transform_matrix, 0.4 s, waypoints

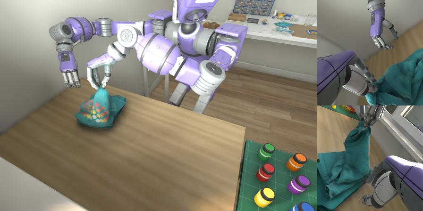R 589 -296 932, 0 2 -100, 60 80 2, 31, tips 15 24 124, 21 70 125, 4 70 125, -13 71 122. L 594 -102 1002, 31 3 -95, -54 83 -15, 0, tips 16 -36 125, 22 -50 126, 8 -50 126, -13 -47 122. Base. Camera 897 420 1404, -58 -45 -67, -61 79 -1
right matrix: -0.800 0.600 0.004 0.589 0.600 0.800 0.017 -0.296 0.006 0.016 -1.000 0.932; gripper: 0.031; thumb: 0.015 0.024 0.124; index: 0.021 0.070 0.125; middle: 0.004 0.070 0.125; ring: -0.013 0.071 0.122
left matrix: -0.785 -0.537 0.309 0.594 -0.556 0.831 0.032 -0.102 -0.273 -0.147 -0.951 1.002; gripper: 0.000; thumb: 0.016 -0.036 0.125; index: 0.022 -0.050 0.126; middle: 0.008 -0.050 0.126; ring: -0.013 -0.047 0.122
base: 0.000 0.000 0.000

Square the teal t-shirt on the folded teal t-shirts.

right matrix: -0.717 0.656 0.237 0.537 0.688 0.610 0.392 -0.231 0.112 0.444 -0.889 0.927; ring: -0.013 0.070 0.122
left matrix: -0.785 -0.537 0.309 0.594 -0.556 0.831 0.032 -0.102 -0.274 -0.147 -0.950 1.003; thumb: 0.020 -0.075 0.106; index: 0.018 -0.028 0.114; middle: 0.006 -0.037 0.119
